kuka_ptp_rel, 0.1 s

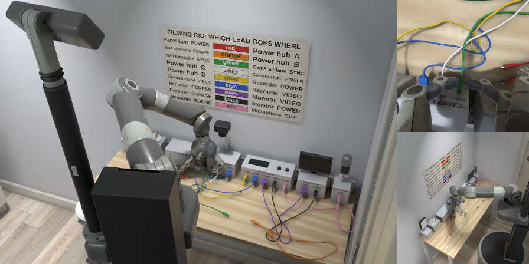R joints -35 74 -51 98 -95 -57 66, 599 -53 48, -4 -8 -100, 15 98 -8, 14, tips 0 -20 158, 30 119 162, 0 17 160, -30 118 162. Torso joints 857. Base. Camera -810 -318 1312, 79 17 -59, 16 -98 -6

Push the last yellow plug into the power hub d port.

PTP_REL {A1 -0.78, A2 -0.94, A3 -0.32, A4 1.31, A5 -0.18, A6 0.05, A7 -0.73}
GRIP(15.6)
SET_middle({middle_x 0.0, middle_y -1.1, middle_z -0.2})
